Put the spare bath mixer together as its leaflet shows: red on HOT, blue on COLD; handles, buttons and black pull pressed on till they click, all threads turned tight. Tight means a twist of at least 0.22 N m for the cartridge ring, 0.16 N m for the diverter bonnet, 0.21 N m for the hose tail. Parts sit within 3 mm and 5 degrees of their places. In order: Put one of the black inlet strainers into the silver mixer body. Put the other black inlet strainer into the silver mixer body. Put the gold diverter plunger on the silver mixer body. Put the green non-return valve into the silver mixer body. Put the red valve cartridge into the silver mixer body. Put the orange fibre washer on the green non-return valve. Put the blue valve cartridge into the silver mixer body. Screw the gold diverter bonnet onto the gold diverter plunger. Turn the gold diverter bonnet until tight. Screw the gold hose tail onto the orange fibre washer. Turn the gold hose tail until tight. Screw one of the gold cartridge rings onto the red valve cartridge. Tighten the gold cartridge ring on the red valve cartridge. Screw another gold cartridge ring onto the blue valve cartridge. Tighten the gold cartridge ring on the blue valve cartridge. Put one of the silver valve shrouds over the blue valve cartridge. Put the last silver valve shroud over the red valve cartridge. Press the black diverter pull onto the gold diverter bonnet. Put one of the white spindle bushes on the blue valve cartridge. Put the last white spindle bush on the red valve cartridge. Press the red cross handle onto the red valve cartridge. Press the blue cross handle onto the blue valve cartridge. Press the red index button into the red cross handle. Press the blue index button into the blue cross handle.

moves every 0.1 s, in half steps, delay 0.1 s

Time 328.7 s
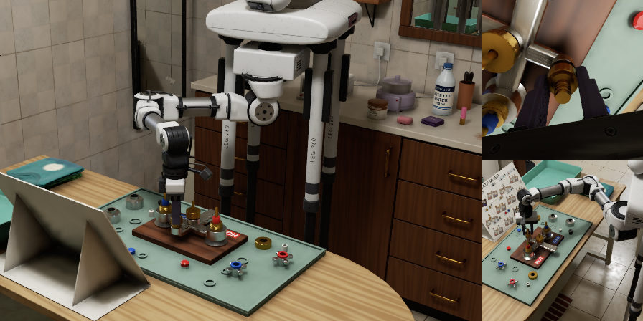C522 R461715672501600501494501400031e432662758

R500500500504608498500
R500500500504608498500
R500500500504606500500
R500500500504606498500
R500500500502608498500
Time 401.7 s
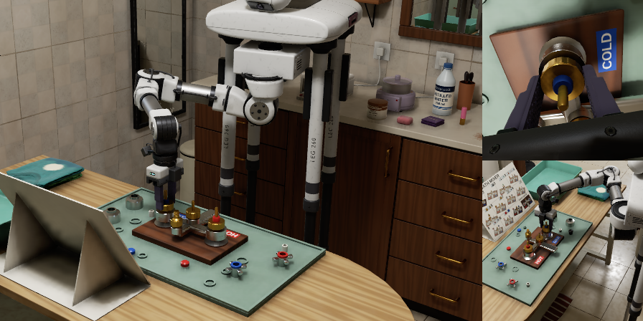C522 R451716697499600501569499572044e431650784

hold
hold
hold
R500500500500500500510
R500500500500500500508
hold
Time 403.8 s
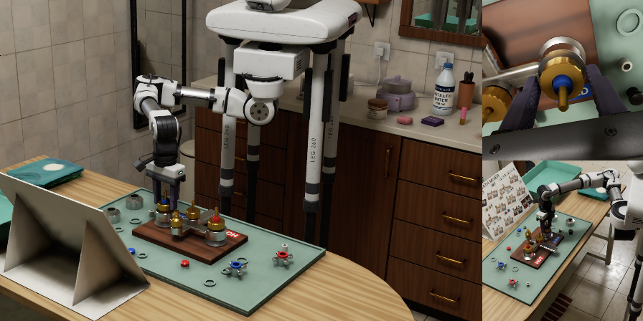C522 R451716697499600501410499543052e430656784

R500500500500390500500
R500500500500390500500
R500500500500390500500
R500500500500390498500
R500500500500390498500
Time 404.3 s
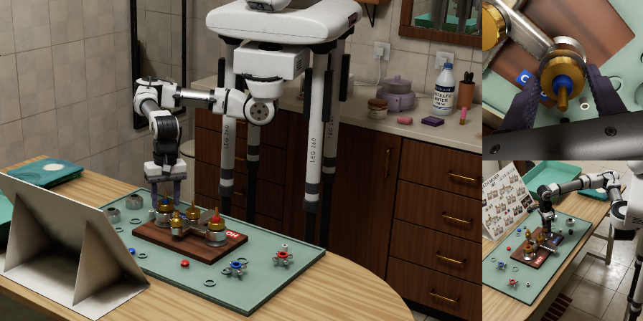C522 R451716697499600501416500446052e430658785

R500500500500390500500
R500500500500388500500
R500500500500388500500
R500500500500390500500
R500500500500390500500
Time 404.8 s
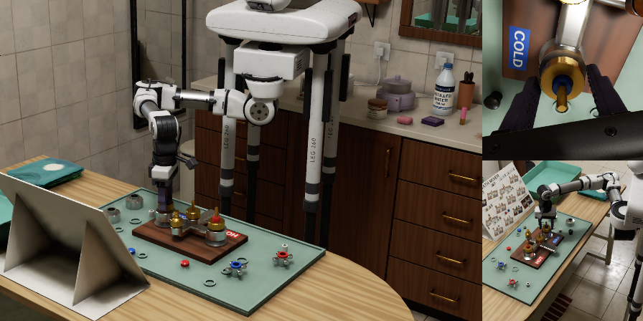C522 R451716697499600501493501400052e430660785

R500500500500390500500
R500500500500390500500
R500500500500390500500
R500500500500390500500
R500500500500388500500
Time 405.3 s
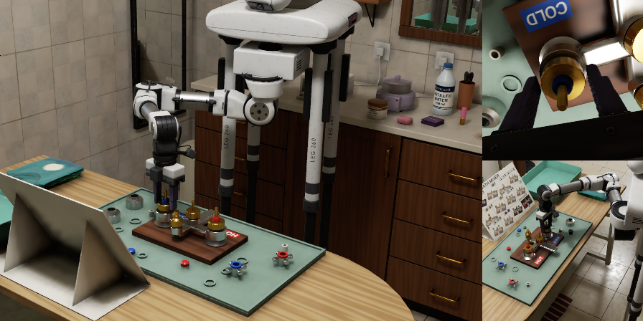C522 R451716697499600501587501451052e430662784

R500500500500388500500
R500500500500414500500
R500500500500458500500
hold
hold
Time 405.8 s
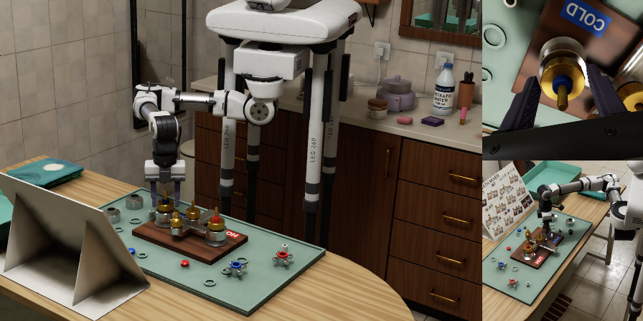C522 R451716697499600501600500509052e430663784

R500500500500502500480
hold
R500500500500500500500
hold
hold
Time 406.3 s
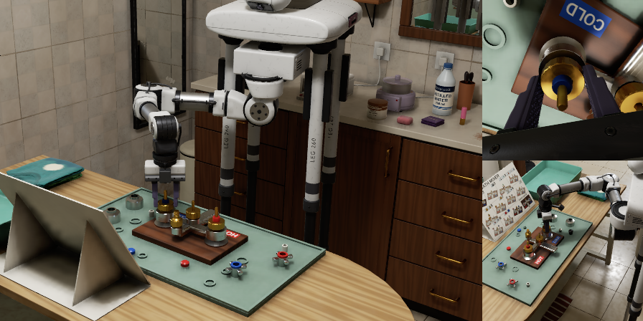C522 R451716697500600501600500509044e430663784

hold
R500500500500524500500
R500500500500568500500e500504498
R500500500500600500500
R500500500500610500500
R500500500500610500500
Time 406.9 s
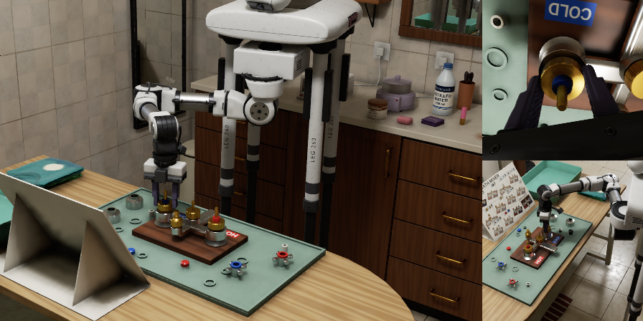C522 R451716697499600501590501457044e430662784

R500500500500610500500
R500500500500610500500e500496500
R500500500500610500500
R500500500500612500500
R500500500500612500500e500498500
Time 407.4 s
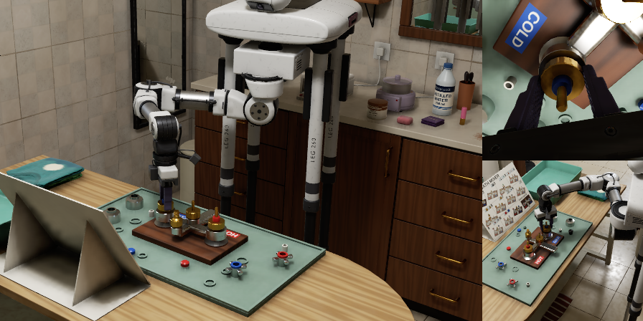C522 R451716697499600501521501402044e430661785

R500500500500610500500
R500500500500610500500
R500500500500610500500
R500500500500610500500
R500500500500612500500e500498500
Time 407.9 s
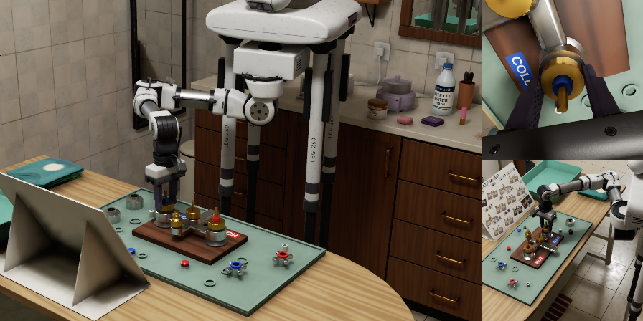C522 R451716697499600501427500432044e430659784

R500500500500612500500
R500500500500610500500
R500500500500610500500
R500500500500610500500
R500500500500610500500e500496502
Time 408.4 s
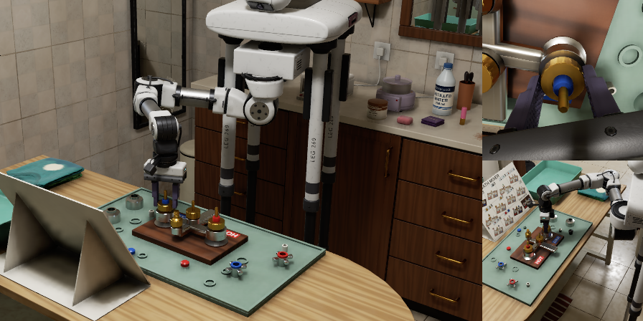C522 R451716697499600501404499528044e430657784

R500500500500612500500
R500500500500612500500
R500500500500610500500
R500500500500610500500
R500500500500612500500e502490500
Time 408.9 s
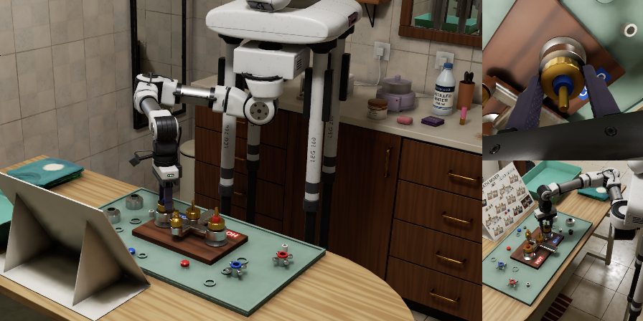C522 R451716697499600501474499597044e430654784

R500500500500612500500
R500500500500610500500
R500500500500610500500e500492502
R500500500500586500500
R500500500500542500500
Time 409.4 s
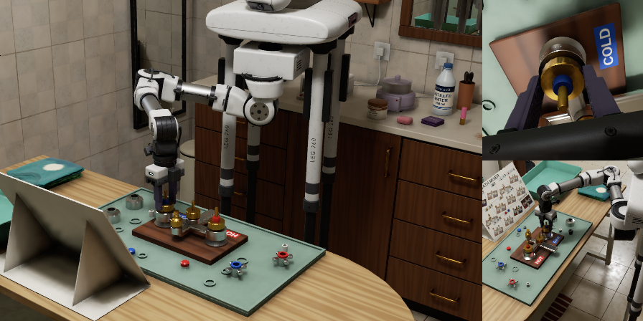C522 R451716697500600501575500566044e431651785

hold
hold
R500500500500500500510
R500500500500500500508
hold
hold
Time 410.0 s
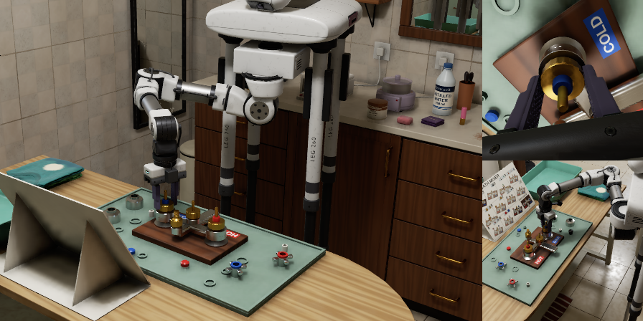C522 R451716697500600501582500558054e431651785

R500500500500494500500
R500500500500458500500
R500500500500420500500
R500500500500404500500
R500500500500400500500
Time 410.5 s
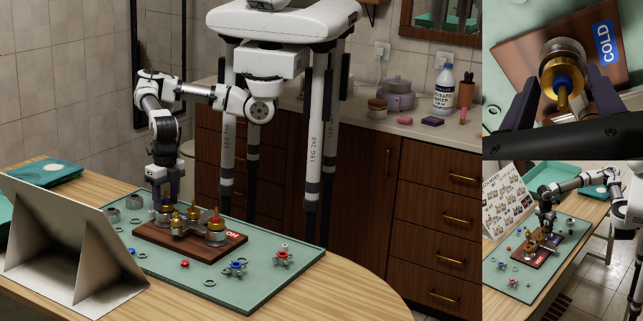C522 R451716697500600501561499579052e430652785

R500500500500400500500
R500500500500400500500
R500500500500400500500
R500500500500400500500
R500500500498400500500
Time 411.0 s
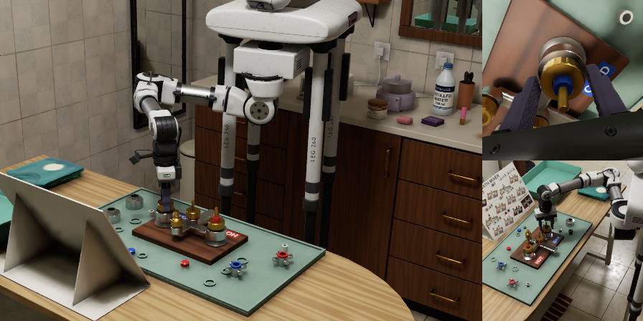C522 R451716697500600501464499593052e430655784

R500500500498398500500e500514502
R500500500500398500500
R500500500500400500500
R500498500500400500500
R500500500500406500500
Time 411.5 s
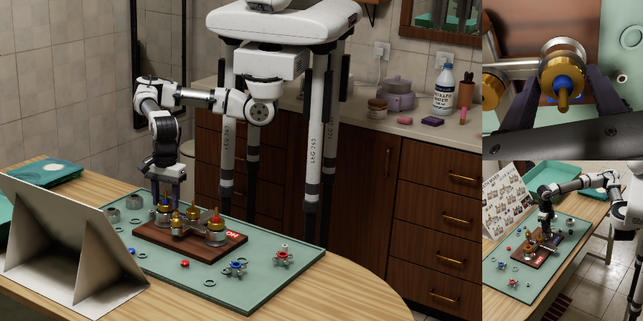C522 R451716697500600501404499526052e430657785

R500500500500442500500
R500500500500480500500
R500500500
R500500500500500500480
hold
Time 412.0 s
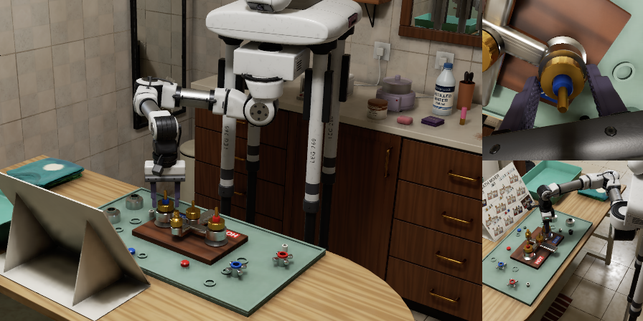C522 R451716697500600501400500491052e430658785

hold
hold
R500500500500508500500
R500500500500544500500
R500500500500584500500e500498500
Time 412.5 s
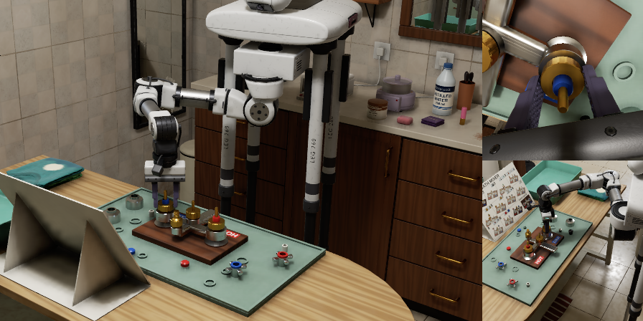C522 R451716697500600501400500497044e430657785

R500500500500604500500
R500500500500606500500
R500500500500608500500
R500500500500608500500e500496502
R500500500500606500500
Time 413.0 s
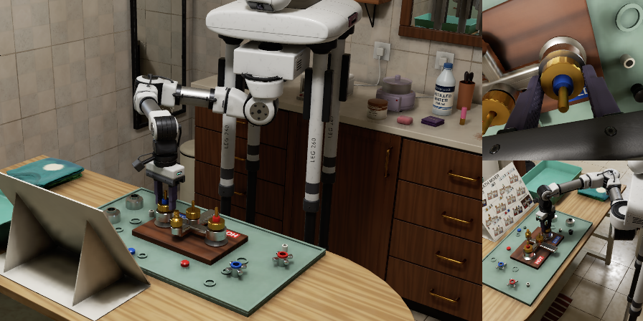C522 R451716697500600501432499574044e430656785

R500500500500604500500
R500500500500594500500
R500500500500580500500
R500500500500574500500
R500500500500568500500
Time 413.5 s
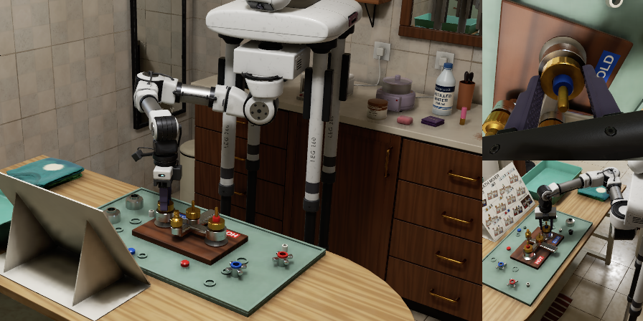C522 R451716697499600501521499598044e430653785

R500500500500544500500
hold
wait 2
R500500500500502500513
hold
hold
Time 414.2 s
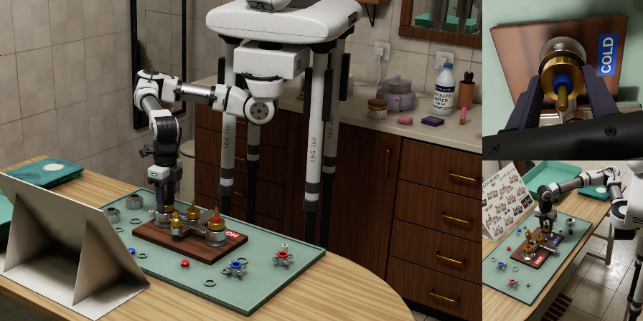C522 R451716697499600501545499589043e430652785

hold
hold
hold
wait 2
R500478500e500500504
R500454500500500500514e502488504
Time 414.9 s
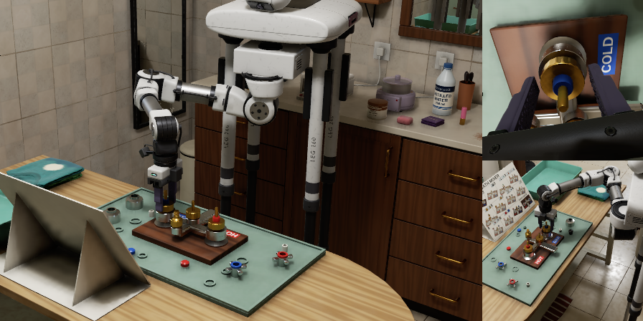C522 R451716697499600501546499589056e430652785

R500430500500498500500e506468502
R498418504500494500500
R480430525500490500500
R463456550500488500500
R449492567500486500500
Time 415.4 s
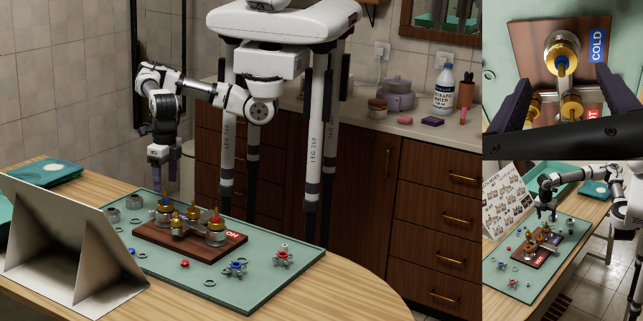C522 R448698700499600501541500591070e432644791

R445522574500484500500
R443536576502484500500
R443536576502486500500
R441536576500486500500
R443538574500486500500
